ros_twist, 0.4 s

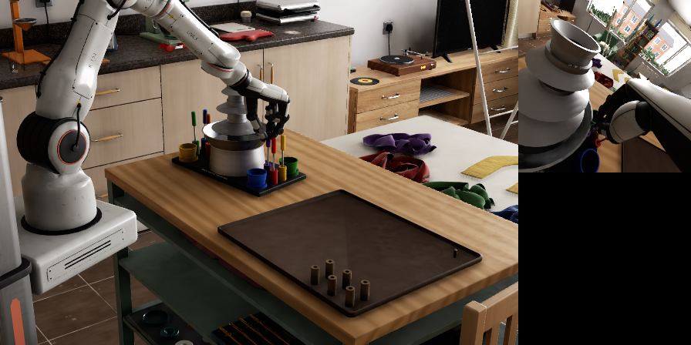R 750 -89 1020, 12 -3 -99, 91 -40 12, 1, tips 22 55 176, 34 77 178, 9 76 177, -14 59 81, -31 59 73. Base. Camera -938 -1165 1703, 78 51 -37, 55 -84 0

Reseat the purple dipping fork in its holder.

twist: {linear: {x: -0.003, y: 0.002, z: -0.002}, angular: {x: 0.01, y: -0.01, z: 0.00}}
gripper: {position: 0.000}
thumb: {thumb_x: 0.000, thumb_y: 0.000, thumb_z: 0.000}
index: {index_x: 0.000, index_y: 0.000, index_z: 0.000}
middle: {middle_x: 0.000, middle_y: 0.000, middle_z: 0.000}
ring: {ring_x: -0.002, ring_y: 0.003, ring_z: -0.001}
little: {little_x: 0.000, little_y: 0.000, little_z: 0.000}
cmd_vel: {linear: {x: 0.000, y: 0.000}, angular: {z: 0.000}}
